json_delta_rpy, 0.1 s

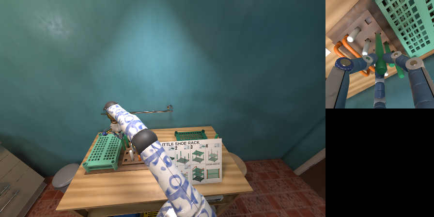R 569 392 238, 5 2 -100, 92 40 5, 12, tips 0 -12 145, 12 7 146, -13 8 146. Base. Camera 29 144 826, 82 -7 -56, -8 -100 0

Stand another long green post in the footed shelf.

{"arm": {"position": {"x": -5.4, "y": -1.6, "z": 16.7}, "rotation": {"roll": 0.0, "pitch": 0.0, "yaw": -4.0}, "grip": 0.09}}
